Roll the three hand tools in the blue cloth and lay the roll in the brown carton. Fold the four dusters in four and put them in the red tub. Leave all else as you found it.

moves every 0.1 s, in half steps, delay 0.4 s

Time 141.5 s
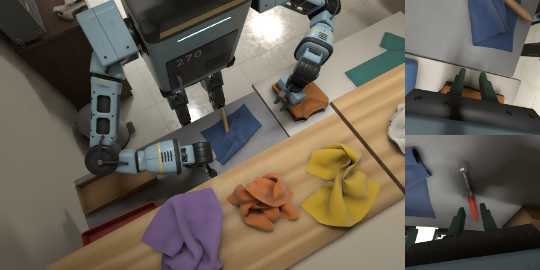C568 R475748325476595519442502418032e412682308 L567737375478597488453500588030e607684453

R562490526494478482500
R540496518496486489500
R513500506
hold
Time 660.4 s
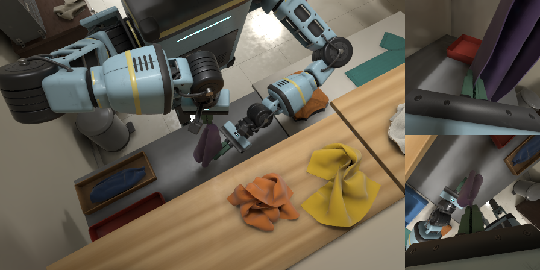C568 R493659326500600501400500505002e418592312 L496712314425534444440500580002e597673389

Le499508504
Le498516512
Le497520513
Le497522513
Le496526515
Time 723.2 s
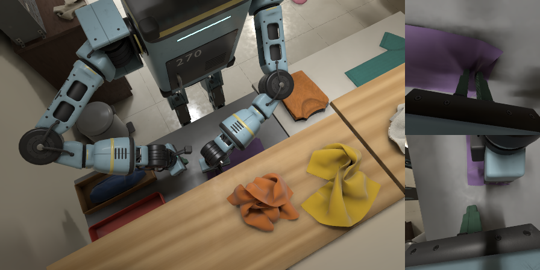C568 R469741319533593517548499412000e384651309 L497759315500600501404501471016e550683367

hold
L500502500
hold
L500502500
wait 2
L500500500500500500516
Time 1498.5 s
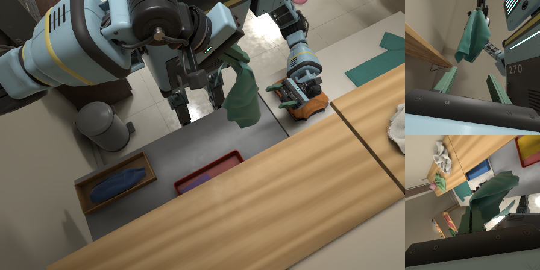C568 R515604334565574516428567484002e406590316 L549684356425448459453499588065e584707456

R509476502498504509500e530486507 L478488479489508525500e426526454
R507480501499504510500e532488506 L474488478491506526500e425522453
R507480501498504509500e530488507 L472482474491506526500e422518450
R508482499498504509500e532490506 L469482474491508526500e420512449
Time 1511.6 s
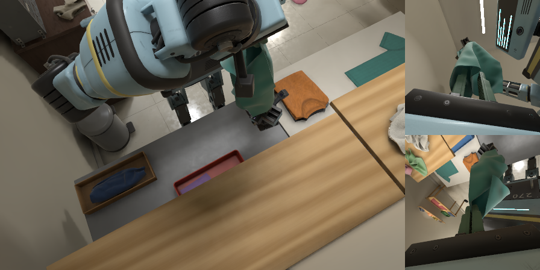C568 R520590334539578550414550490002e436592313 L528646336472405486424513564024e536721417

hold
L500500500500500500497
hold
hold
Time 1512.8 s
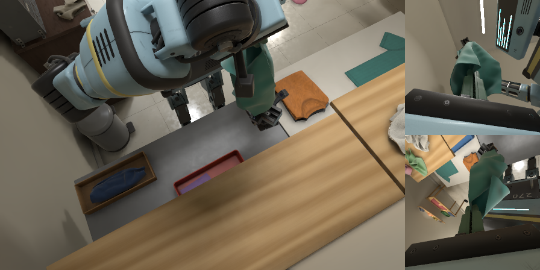C568 R520590334539578550414550490002e436592313 L528646336472405486424513564002e536721417

R474510497487510497500 L499500507510528498500e502502507
R474508497488510498500 L499500507511528499500e503500505
R477510494488510498500 L502502507513528497500e502502507
R478508495487510497500 L503500505511528496500e502500504
R480508493487510497500 L500500506510528498500e503500503
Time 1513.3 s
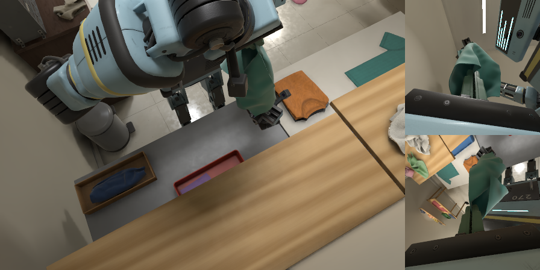C568 R518591333541579546414550490002e432592312 L528646336470406485430511571002e536722418

R478508495488510498500 L499498507511528499500e503500503
R480510493488510498500 L502500507513528497500e503502503
R481506495488508498500 L502498507511528496500e503500500
R481506495491506498500 L500498506513526497500e500500503
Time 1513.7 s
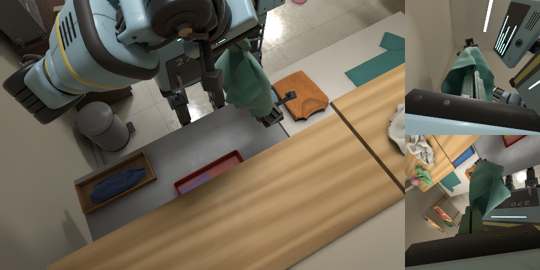C568 R513593332546582534415551492002e423591312 L528646338465408484447505585002e536722419

R483508496494502498500 L502498504516524500500e498502506
R483508496495498496500 L500500503518524500500e499502507
R484506497497498495500 L500500503517526499500e502502507
R484506500498498496500 L500498506517526499500
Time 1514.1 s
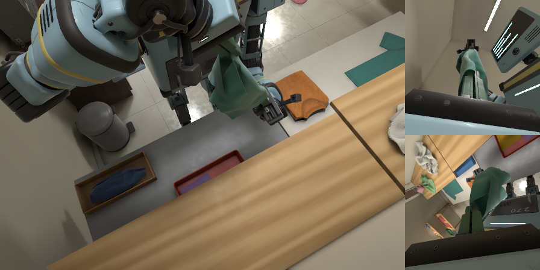C568 R509595331550583525415552493002e416591313 L529646339460410484464499593002e537722420

R486508498498498496500 L502498504518524500500
R486506498498496496500 L502496504518524500500
R484506497497496497500 L500496506517524499500
R487508497497498497500 L500496506517524499500e522500508
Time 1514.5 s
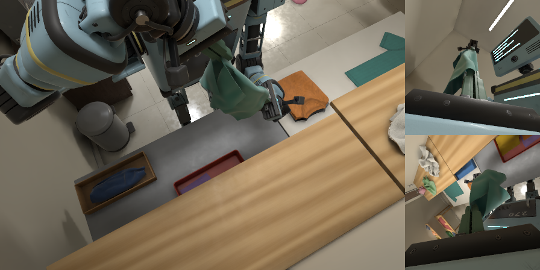C568 R505597330553583520417555492002e411593313 L529646340456412481486486598002e537722421

R487508497497498495500 L502496504518524500500e510500503
R485508496497498495500 L502496504518524500500
R485508496498498496500 L499496504518524500500
R487506497498496496500 L499496504517524499500
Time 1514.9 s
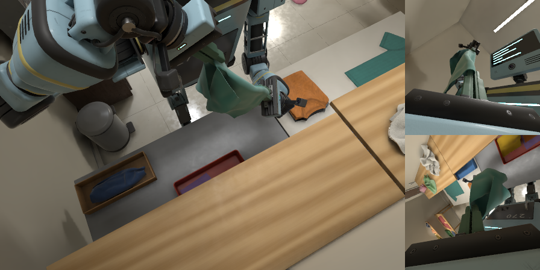C568 R502598330554581520419557489002e406595312 L529645341452415478502474597002e544722424

R488508495498496496500 L502496504518524500500e524496502
R487510494498496496500 L500496503520524501500e512498502
R485510496498494496500 L500496503520522501500
R485508496500494494500 L500494503520520501500
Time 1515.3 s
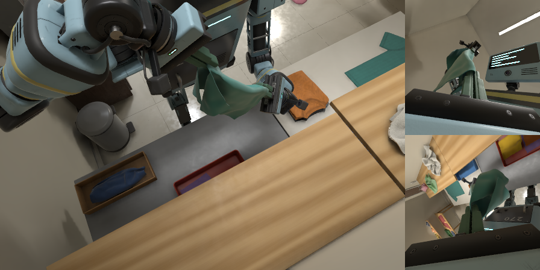C568 R499600329557580519421560487002e402598312 L529644342447419476519461590002e549722425

R487508494500494494500 L500494503522520502500
R487510494500494494500 L500496503522520502500
R487510494500492494500 L499496504523522501500e526494506
R487510494501492493500 L500494503523522501500e516496503
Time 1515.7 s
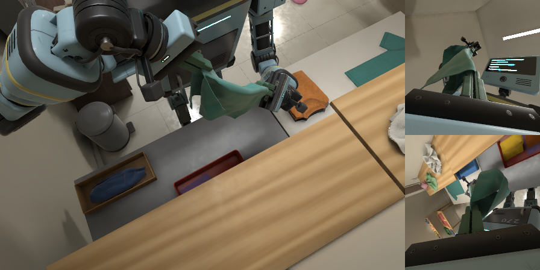C568 R495602328559578520424562483002e398601311 L529643343442423474536448577002e554721426

R485512496501492493500 L500494503522520502500
R485512496500494494500 L499494502522520502500
R487512494500494494500 L499494502523520501500
R487510494500492494500 L499494504523520501500e530490502
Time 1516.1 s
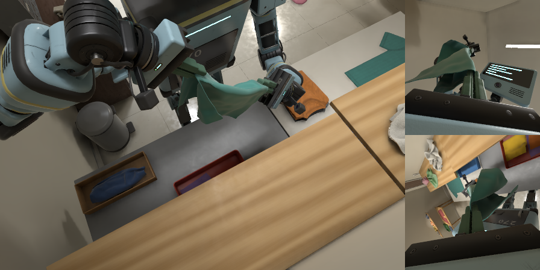C568 R492604327562576523428565479002e394606311 L529642344438427471548436560002e561720427

R487512494501492496500 L499494504520518501500e516494500
R490508497500496497500 L500496500512512502500
L500498500
hold
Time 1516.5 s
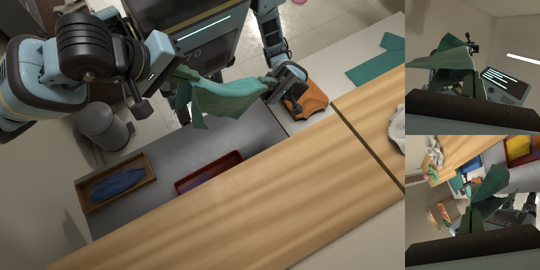C568 R490606326564573525431569476002e390610311 L529641344435430470556429543002e568718428

hold
hold
hold
hold
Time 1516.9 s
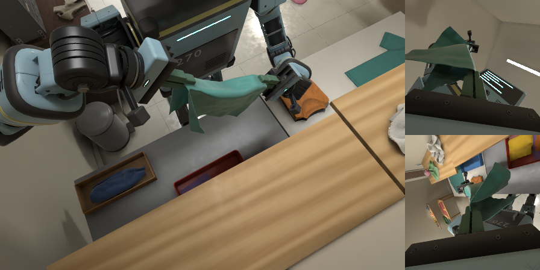C568 R487608325565571528435571473002e388613311 L529640345432433469560425528002e570717428

hold
hold
hold
hold
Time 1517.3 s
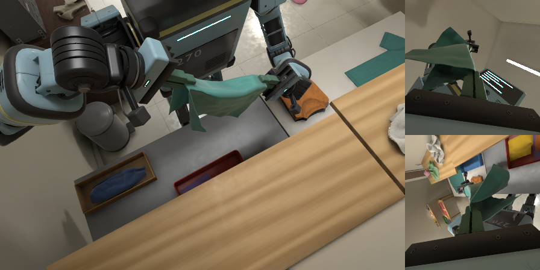C568 R487608325565571528435571473002e388613311 L529640345432433469561426528002e570717428

hold
hold
hold
hold
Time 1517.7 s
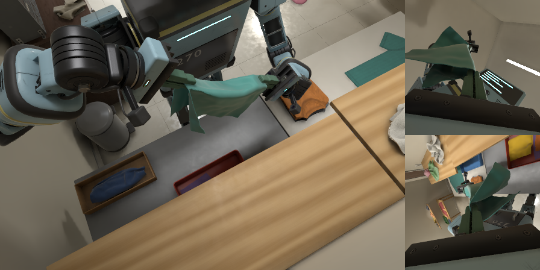C568 R487608325565571528435571473002e388613311 L529640345432433469561426528002e570717428

hold
hold
L502502501
L503504503
L506504502
L506502502
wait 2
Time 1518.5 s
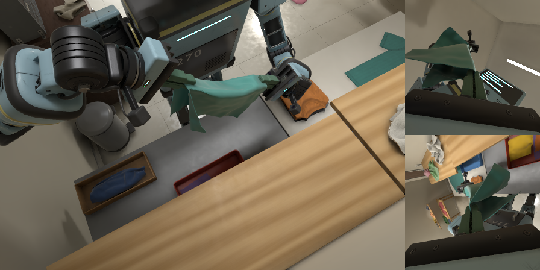C568 R487608325565571528435571473002e388613311 L529640345432433469561426528002e570717428

hold
L500502500
hold
L500500500
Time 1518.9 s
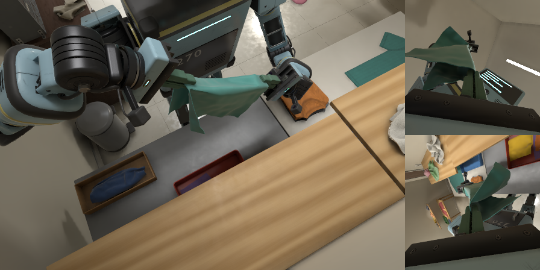C568 R487608325565571528435571473002e388613311 L530640345432433469561426528002e570717429

hold
hold
hold
hold
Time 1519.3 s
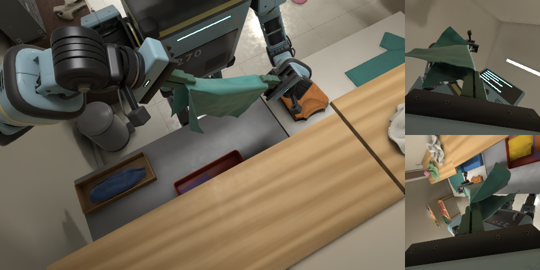C568 R487608325565571528435571473002e388613311 L530641345432433469561426528002e570717429

hold
hold
hold
hold
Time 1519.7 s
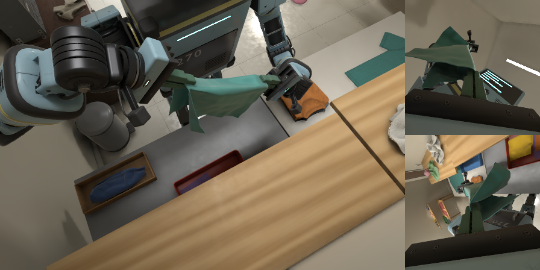C568 R487608325565571528435571473002e388613311 L530641345432433469561426528002e570717429

hold
hold
hold
hold
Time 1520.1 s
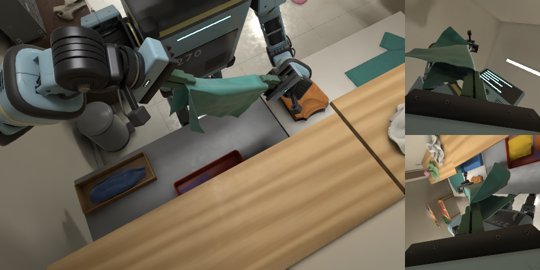C568 R487608325565571528435571473002e388613311 L530641345432433469561426528002e570717429

hold
hold
hold
R510492503500500503500 L503504497499502504500
R520482507498502506500 L504508495497502510500
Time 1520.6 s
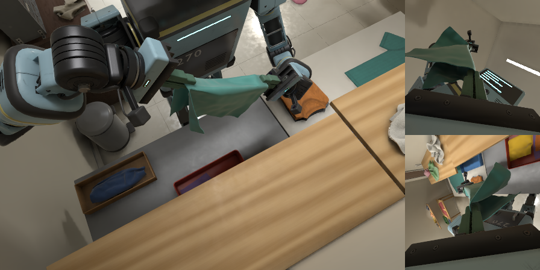C568 R487608325565571528435571473002e388613311 L530641345432433469561426528002e570717429

R525480508496504507500 L505508494494502513500
R525480508496504507500 L504506495494504513500
R522482508496502507500 L502506494495504512500
R524482509496502507500 L502506494495502512500e457510490
R525482508498504506500 L504504495495502512500e451510487
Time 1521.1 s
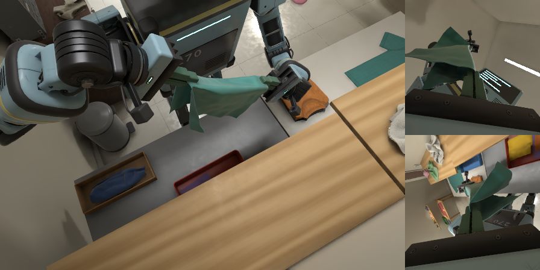C568 R489606325563573527433569473002e391610310 L530641345435430470563428529002e567718428

R525482508496504507500 L502504494495504512500
R525482508496502507500 L501504496495504512500e455506485
R526484509498502506500 L501502496496504515500
R524484509498502506500 L501502496496502515500e452504486
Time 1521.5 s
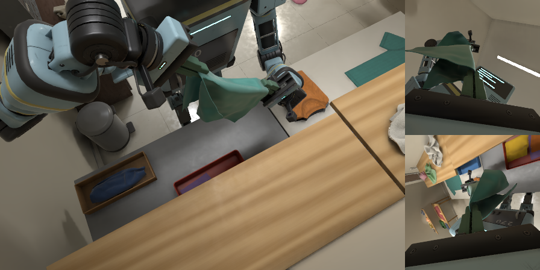C568 R494603327560576524429565473002e398604310 L531643344440424475570435530002e558721426

R524484509498500506500 L500502494494502513500
R526484509496500507500 L501502496495504512500e462500486
R526484509496502507500 L501500496495504512500
R526486509498502506500 L500500497494502513500e476498491
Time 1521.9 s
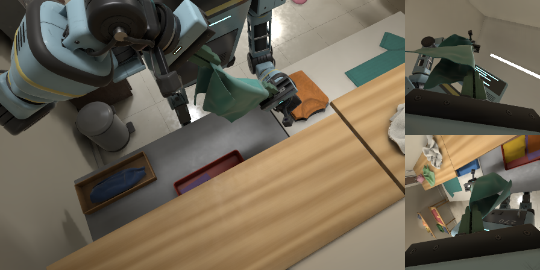C568 R500599329556580521425560473002e406598311 L531644343447418479576443530002e548722423

R526486509498500506500 L497502497496502515500
R528486508498500506500 L498500496496504515500e488498495
R525488508498502506500 L498500496495504512500
R516492506
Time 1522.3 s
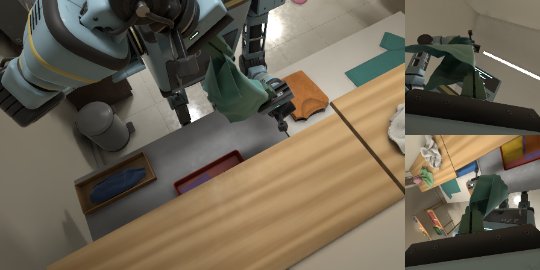C568 R506595331551584519421555472002e414593312 L532644341456412484583453531002e540722420

L500500500500500503500
R498500499
L498500499
hold
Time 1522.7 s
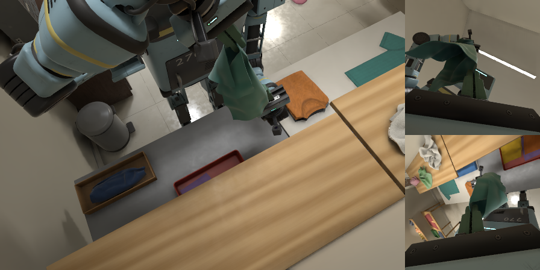C568 R511592333548586518419551472002e422588315 L531644341464408488587462530002e536722419

hold
hold
hold
hold
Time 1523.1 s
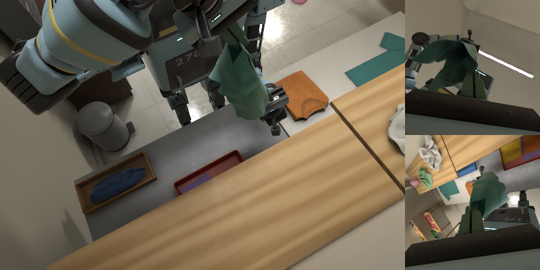C568 R512592333547586517418550472002e423588315 L531644341466407488588464530002e536722419

hold
hold
hold
hold
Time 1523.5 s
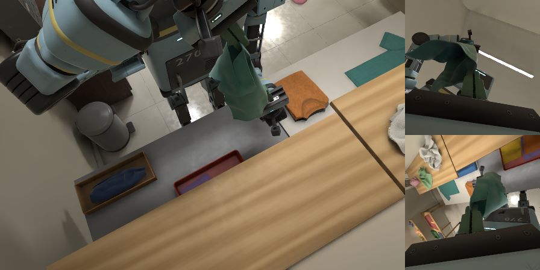C568 R512592333547586517418550472002e423588315 L531644341466407488588464530002e536722419

hold
hold
hold
hold
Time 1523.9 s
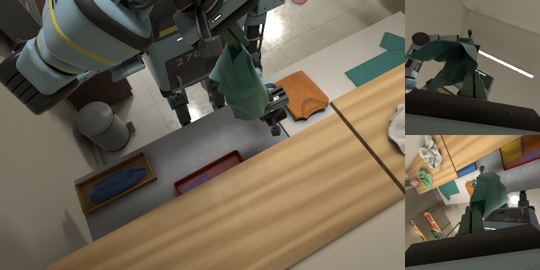C568 R512592333547586517418550472002e423588315 L531644341466407488588464530002e536722419

hold
hold
hold
hold
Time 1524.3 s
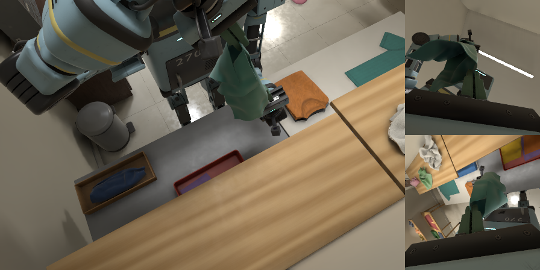C568 R512592333547586517418550472002e423588315 L531644341466407488588464530002e536722419

hold
hold
hold
hold
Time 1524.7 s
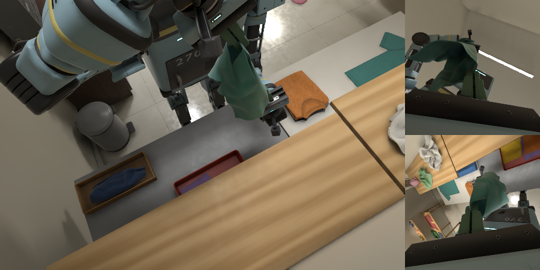C568 R512592333547586517418550472002e423588315 L531644341466407488588464530002e536722419

hold
hold
hold
hold
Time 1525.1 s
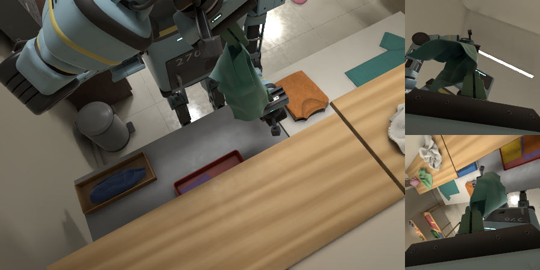C568 R512592333547586517418550472002e423588315 L531644341466407488588464530002e536722419

hold
hold
hold
hold
hold
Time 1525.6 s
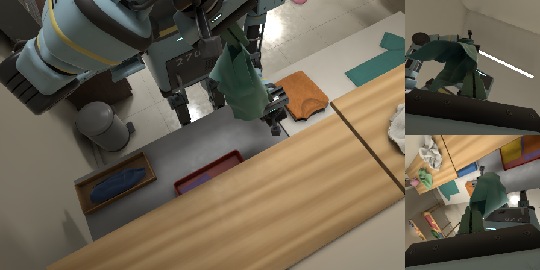C568 R512592333547586517418550472002e423588315 L531644341466407488588464530002e536722419

hold
hold
hold
hold
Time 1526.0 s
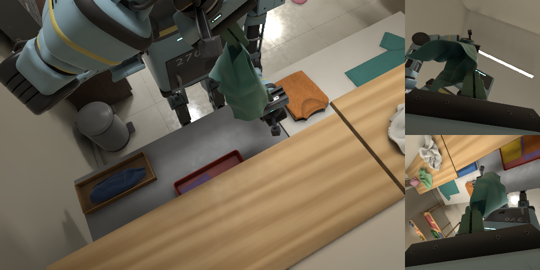C568 R512592333547586517418550472002e423588315 L531644341466407488588464530002e536722419

R480508493501498496500 L497498503502498491500
R461516488503496490500e445528485 L493496505507496482500e515502510
R453518484506496487500e436536483 L491494505510496479500e519504511
R453520484506496487500e438540484 L491494505510496479500
R457522482506496487500 L493496505510496479500
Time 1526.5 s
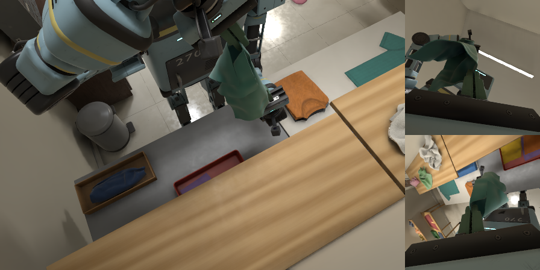C568 R512592333548586517418551472002e423588315 L531644341465407488588463530002e536722419

R459520484505494488500 L493496505508496478500
R460524482505494488500 L493498502508496478500
R462526483506496487500 L493496502508496481500
R463526482506496487500 L494496500508496481500
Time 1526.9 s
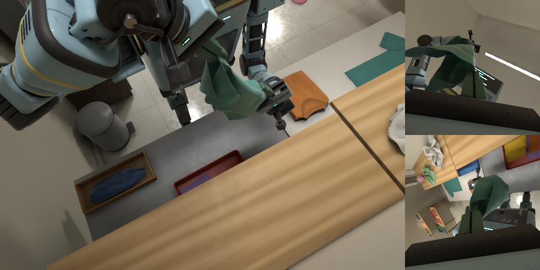C568 R503596330555581521424559472002e410595311 L529643342453414481581450530002e541722421

R464526483505496488500 L494496500510496479500
R466526485506496487500 L496496499511496478500
R467528483507496485500 L497496497509496476500
R467530480507496485500 L494496495509498476500
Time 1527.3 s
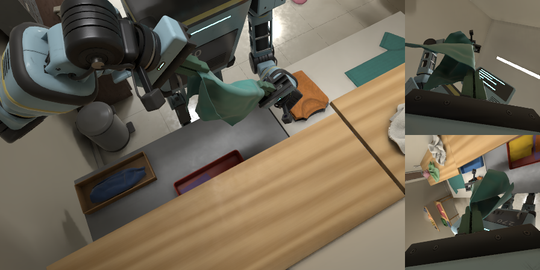C568 R493601326563573527432568472002e398606309 L528642342440425474570434528002e551722424

R466532479507498485500 L491496492511498478500
R465536476507498485500 L489496491511498478500
R468536476507496485500 L486496491509498476500
R471536476509496484500e456532528 L488496490509498476500
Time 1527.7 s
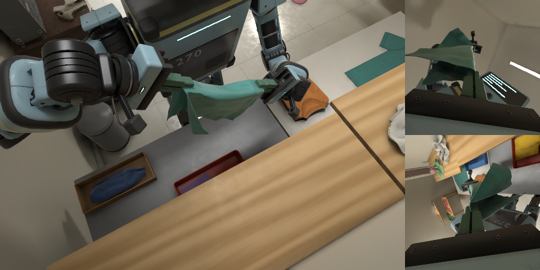C568 R486607322569565532441576474002e387616310 L527641342429438467556421525002e564719425

R474538475509498484500e457532529 L489496488511498478500
R478538476507498485500 L489498491511498478500
R482540477507498485500 L491500489509498476500
R487536481507498485500 L495500491511498478500e558444486
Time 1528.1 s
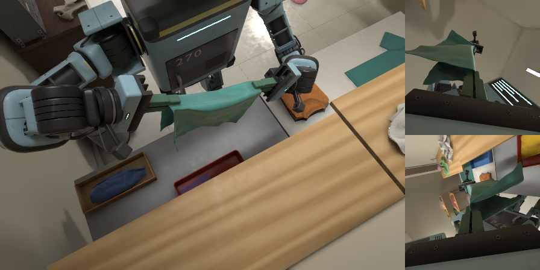C568 R478615316575554537451584477002e376627314 L524640340420455461541411519002e577712423

R493536484509500486500 L499502492512498479500
R497536485511500491500 L504504493515498479500
R500536484512502492500 L505506491517500480500
R504536483512504495500 L505506488518500481500
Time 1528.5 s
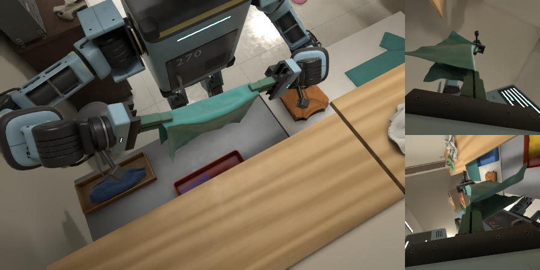C568 R474624311581542541462591482002e368634320 L522640337414472457525404512002e590703419

R504536483512502495500 L506506487520500483500
R505536481512502495500 L509506484520500483500
R505536481512504495500 L510506482518500481500
R508534481512504495500 L510506482518500481500
